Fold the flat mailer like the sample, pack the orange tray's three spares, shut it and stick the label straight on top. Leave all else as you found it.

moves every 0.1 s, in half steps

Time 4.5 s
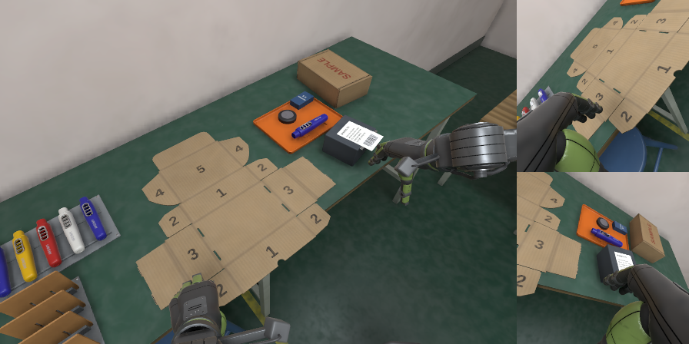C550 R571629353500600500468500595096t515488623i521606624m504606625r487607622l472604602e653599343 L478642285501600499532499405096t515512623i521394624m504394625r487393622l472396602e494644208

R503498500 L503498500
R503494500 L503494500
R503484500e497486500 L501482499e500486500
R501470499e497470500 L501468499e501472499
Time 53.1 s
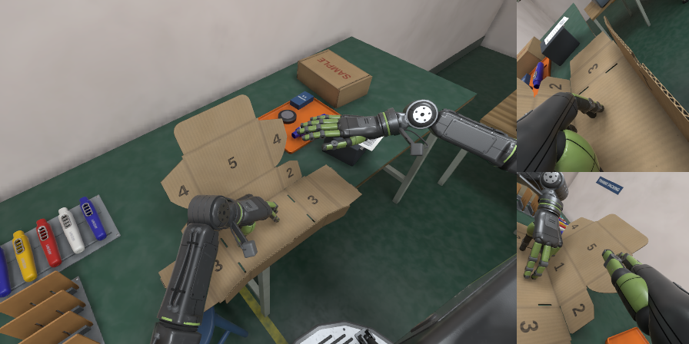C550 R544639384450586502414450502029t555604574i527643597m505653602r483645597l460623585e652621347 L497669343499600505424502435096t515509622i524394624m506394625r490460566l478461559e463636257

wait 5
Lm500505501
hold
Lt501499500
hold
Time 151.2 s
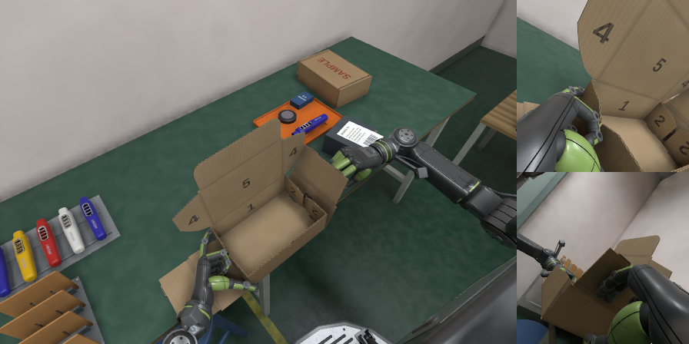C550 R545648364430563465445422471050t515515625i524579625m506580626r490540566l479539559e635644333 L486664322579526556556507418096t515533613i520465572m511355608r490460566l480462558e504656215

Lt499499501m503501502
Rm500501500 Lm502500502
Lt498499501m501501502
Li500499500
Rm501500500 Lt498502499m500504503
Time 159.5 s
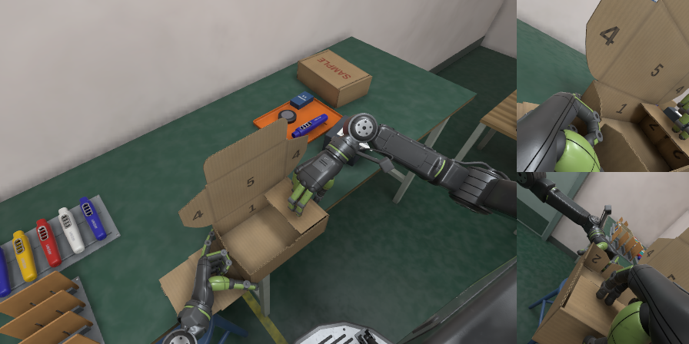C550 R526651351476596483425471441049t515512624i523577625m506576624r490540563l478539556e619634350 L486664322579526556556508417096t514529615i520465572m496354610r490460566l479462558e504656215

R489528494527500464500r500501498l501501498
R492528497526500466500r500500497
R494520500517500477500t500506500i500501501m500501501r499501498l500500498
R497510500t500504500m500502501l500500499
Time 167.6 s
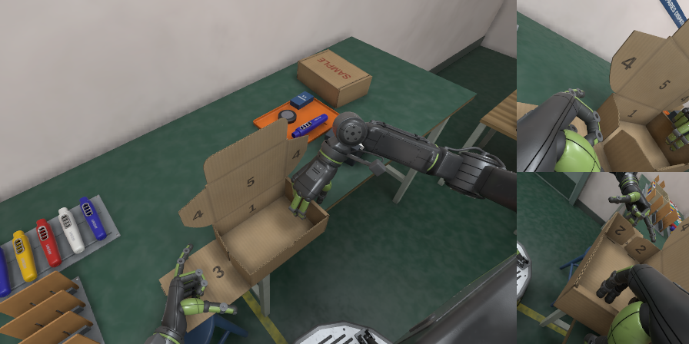C550 R530656355499600500421500439050t515514624i524579626m506579625r490540565l478540557e617629355 L474656307577528557560498420096t515531614i520465572m505354608r490460566l478462558e499650203

R496428498r500500502 L465474432486492499500m499501501
R496410498 L467476440486492499500
R499436499r500500499l500500501 L482484465
L495494488
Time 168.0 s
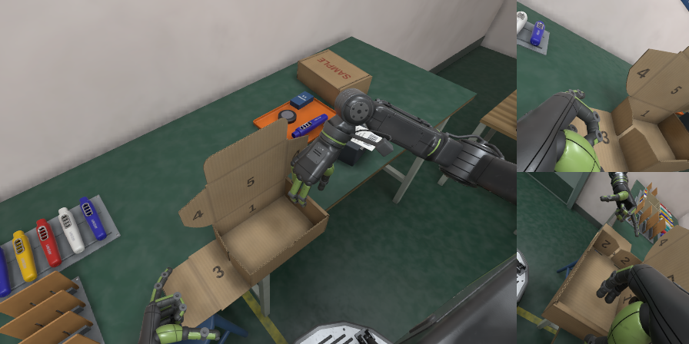C550 R529641354499600500421500439050t515514624i524579626m506579625r490540567l479539559e613623360 L467652295574534558564490424096t515531614i520465572m504355609r490460566l478462558e497645193

hold
hold
hold
hold
R503498500 L501500499
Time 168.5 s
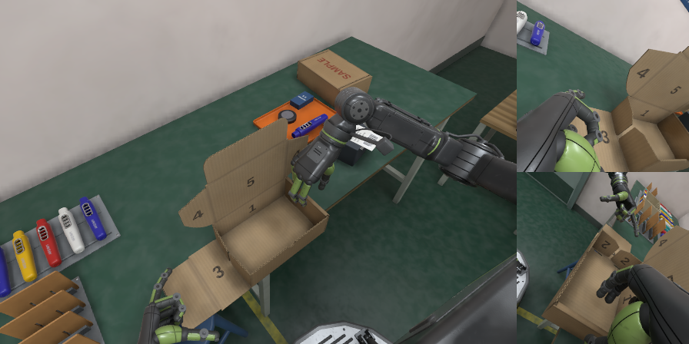C550 R529641354499600500421500439050t515514624i524579626m506579625r490540566l479540559e613623360 L467652295574533558564490424096t515531614i520465572m504355609r490460566l478462558e497645194

R504498499
hold
L501498499
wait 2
Lt500482509i500495531m502537516l501499501
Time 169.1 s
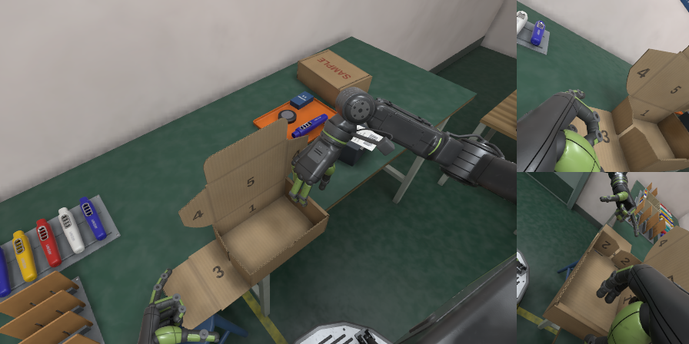C550 R529641354499600500421500439050t515514624i524579626m506579625r490540566l479540559e614623359 L467652294574533558564490424096t515531614i520465572m504355609r490460566l478462558e498645193

Li502467553m502533514
Lt500484507i504431547m501530511
Li504438522m500512502
Li501466501
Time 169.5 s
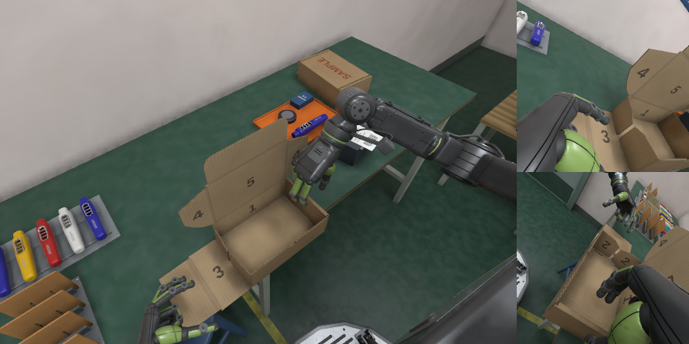C550 R529641354499600500421500439050t515514624i524579626m506579625r490540566l479540559e614623359 L467652294574533558564490424096t515513623i523407628m506391625r490460566l479461559e498645193

Li500487497
hold
hold
hold
hold
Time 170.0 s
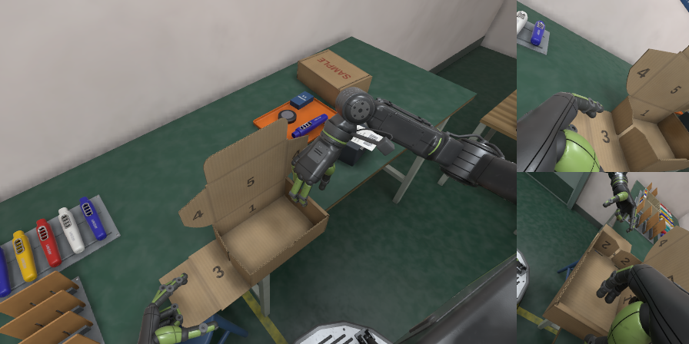C550 R529641354499600500421500439050t515514624i524579626m506579625r490540566l479540559e614623359 L467652294574533558564490424096t515512623i523395624m506394625r490460566l479461559e498645193

hold
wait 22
R468494483500504500500 L513472518503496500500
R436490466500508500500 L525444534506492500500
R428496460500510500500 L529436541507492502500
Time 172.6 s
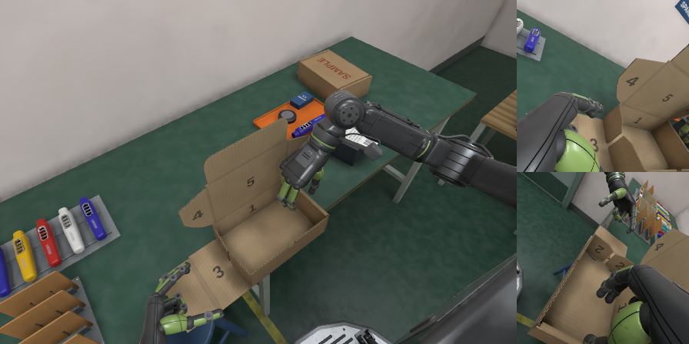C550 R521640350500600500419500442050t515514624i524579626m506579625r490540566l479540559e607623359 L470645299572532561567492426096t515512623i523395624m506394625r490460566l479461559e498645194

R436508466501510501500 L531440542507492502500
R453540475501506501500 L536450548506492500500
R472572485 L543460553503492500500
R488592492500502500500 L547466557500492500500e500524541
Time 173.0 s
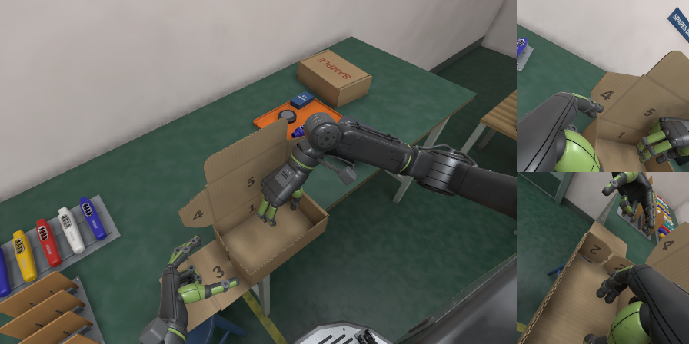C550 R511651345500600500416500445050t515514624i524579626m506579625r490540566l479540559e600627356 L478635310568531566571495430096t515512623i523395624m506394625r490460566l479461559e496647198

R494594497 L547470557500492500500
R500576500500502503500 L537476550500494500500
R503554500 L526482541500496500500
R503532500 L517488539
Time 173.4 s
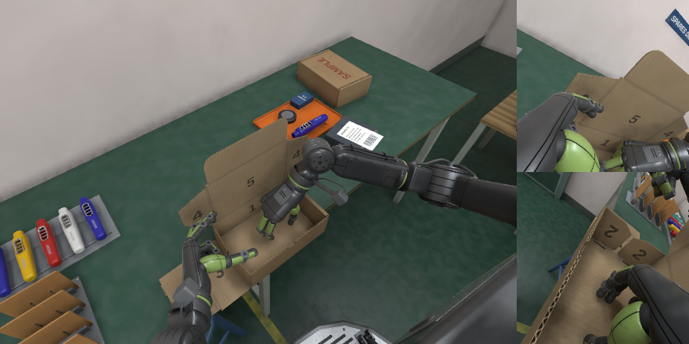C550 R510666345499600500416499446050t515514624i524579625m506579625r490540566l479540559e602633351 L485630321566530569573495432096t515512623i523395624m506394625r490460566l479461559e497652209

R501516499 L508494541
R503514500 L498496540
R503514500500500497500 L489498535
L485500519
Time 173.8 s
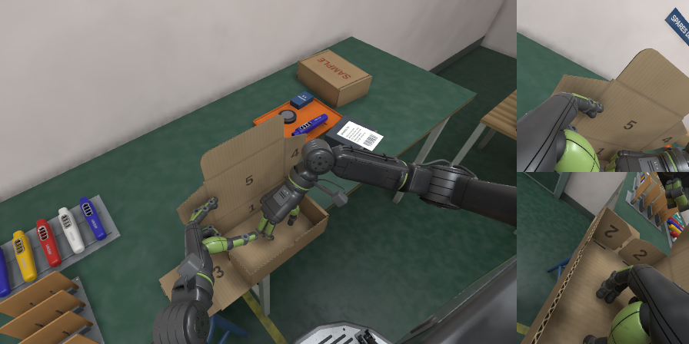C550 R510666345498600500416499446050t515513624i524578625m506579625r490540566l479540559e602634351 L485630328566530569573495432096t515512623i523395624m506394625r490460566l479461559e494655218

Rt500502500i500502500 L487500501
L484506471m500499500
L477512442
Rm500500501 L464522422500504500500e507470415
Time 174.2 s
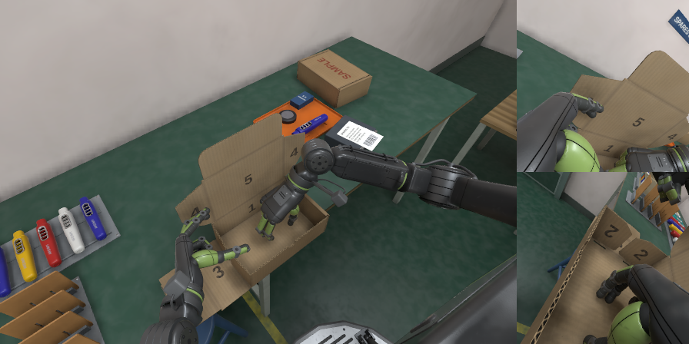C550 R510666345499600500416499446050t515513624i524578625m506579625r490540566l479540559e602634351 L480632320566531569573495432096t515512623i523395624m506394625r490460566l479461559e493652211

Ri500502501 L452530411500508500500e505464414
Rt500503501i500503501 L443534408500508500500e509464424
Rm500501501 L443538408500508500500e515470440
L448544404493504498500e521472449
